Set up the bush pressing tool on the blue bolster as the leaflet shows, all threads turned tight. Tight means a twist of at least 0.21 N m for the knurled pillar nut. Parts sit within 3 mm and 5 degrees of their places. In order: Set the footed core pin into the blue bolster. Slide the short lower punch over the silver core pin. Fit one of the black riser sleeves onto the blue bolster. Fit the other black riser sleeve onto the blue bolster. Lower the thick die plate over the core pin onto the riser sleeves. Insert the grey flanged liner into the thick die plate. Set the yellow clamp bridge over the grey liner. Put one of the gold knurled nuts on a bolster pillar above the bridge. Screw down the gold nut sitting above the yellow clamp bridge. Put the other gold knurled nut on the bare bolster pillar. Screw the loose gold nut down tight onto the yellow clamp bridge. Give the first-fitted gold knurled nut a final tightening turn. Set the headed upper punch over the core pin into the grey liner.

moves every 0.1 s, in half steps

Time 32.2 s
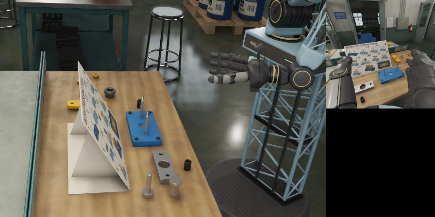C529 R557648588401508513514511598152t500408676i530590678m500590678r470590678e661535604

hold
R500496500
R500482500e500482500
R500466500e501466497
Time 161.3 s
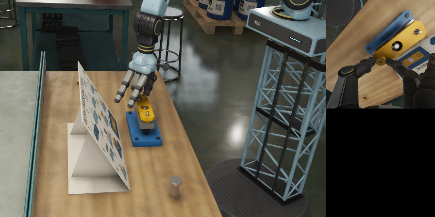C529 R498696628500600500444500417027t500475676i530624657m500524678r470623658e536532682

R502500499500588500500t500516493i500493506m500472488r500494505e515486457
R502498499500602500500t500518493i500492506m500471488r500491507
R501498497500606500500t500518493i500492506r500491507
R501498497500606500500i500492506r500492506
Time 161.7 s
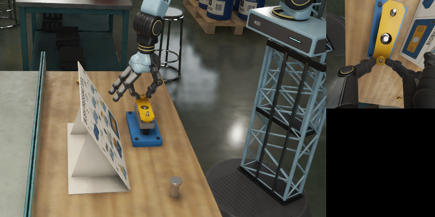C529 R498696628500600500407500463023t500476675i530617663m500522677r470616664e540529672

R501498497500604500500i500492505r500492505e518488451
R501498497500604500500i500492505r500494504
R499498498500606500500i500492505r500495503
R499498498500606500500i500492505r500494503
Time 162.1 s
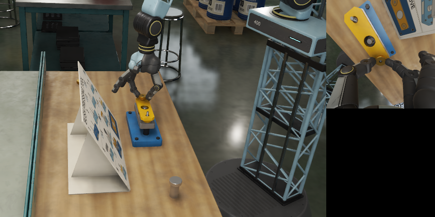C529 R498696628500600500412500547023t500476675i530606671m500522677r470607671e544526662

R499498498500606500500i500492505
R499498498500604500500i500494503r500495502e522496453
R499498498502604499500r500495502
R499498498502606499500i500498501r500494503
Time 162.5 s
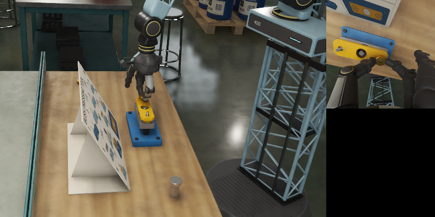C529 R498696628500600499461501592023t500476675i530598675m500522677r470600674e548526652

R499498498500606500500i500497501r500495502e521500452
R498498501501606502500
R498498501501602502500
R498498501502590499500e521504459
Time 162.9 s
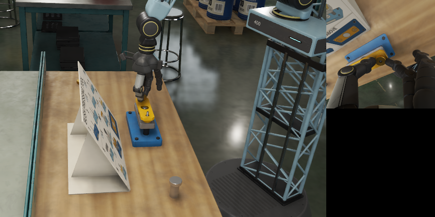C529 R498696628500600500544500590023t500476675i530595676m500522678r470594676e553526641

R498498501500570500500
R498498501500540500500
hold
R499498503500502500500
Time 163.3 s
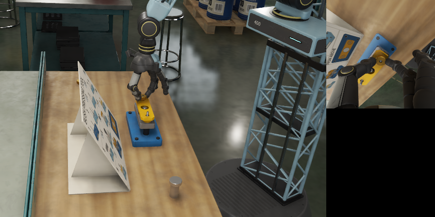C529 R498696628500600500572500570023t500476675i530594676m500522678r470594676e555527637

hold
Rt500514495m500478491
Rt500505499m500492498
R499498503503498501500t500499500m500501500
hold
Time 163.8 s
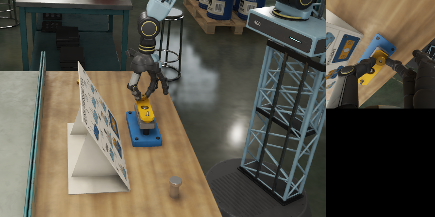C529 R498696628500600500572500570026t500474676i530594676m500523678r470594676e555527637

hold
Rt500499500m500500499
Rt500497500m500502500
Rt500496500m500503500
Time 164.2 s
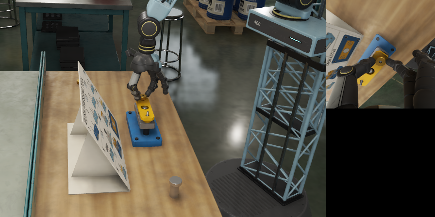C529 R498696628499600501571500570028t500473676i530594676m500525678r470594676e556527636

Rt500497499m500503500
Rt500499500i500513494r500513494
Rt500499500i500517491r500517491
Ri500517490m500501500r500517490
Ri500514490r500516489
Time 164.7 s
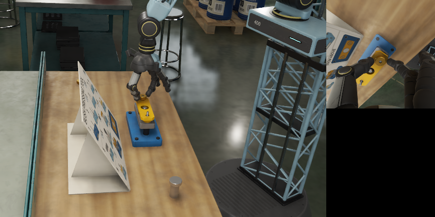C529 R498696628499600501571500570035t500470676i530610669m500528678r470609668e556527636

R500498500500498500500i500513490r500514490
R500498500500494500500i500510492r500510492
R500500500500486500500i500507494
R500500500500462500500
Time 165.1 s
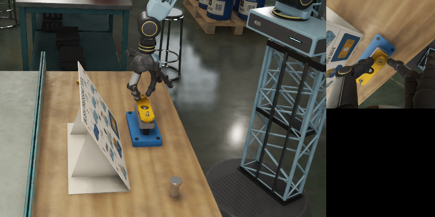C529 R498696628499600501568500574035t500470676i530623659m500528678r470623658e555527637

R500500500500438500500
R500500500497418499500r500501499
R500500500497408499500e475494553
R500500500500402500500
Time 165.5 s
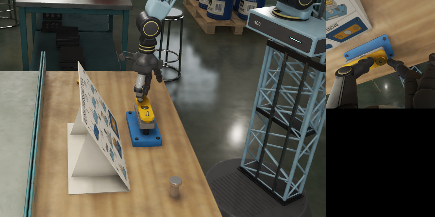C529 R498696628500600500519500598035t500470676i530625657m500528678r470624657e552526644

R500500500500400500500e478498551
R502500499500400500500
R499498503498402501500
R500498500497402499500
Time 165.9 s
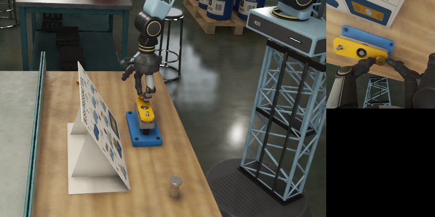C529 R498696628499600500449500586035t500470676i530625657m500528678r470625657e548525654

R502498499499400498500
R500500500500400500500e476506552
R498500501500402500500
R500500500500402500500
